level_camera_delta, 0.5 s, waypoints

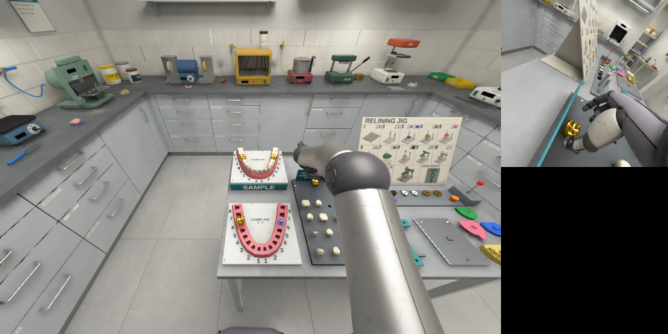R 286 513 501, 5 94 33, 99 0 -16, 37, tips 13 6 105, 13 73 106, 6 36 62, -8 34 55. Base. Camera 566, 0 67 74, 100 0 0

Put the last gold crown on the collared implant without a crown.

R500524502500500500494t499505500i499495500m500500499r500500499
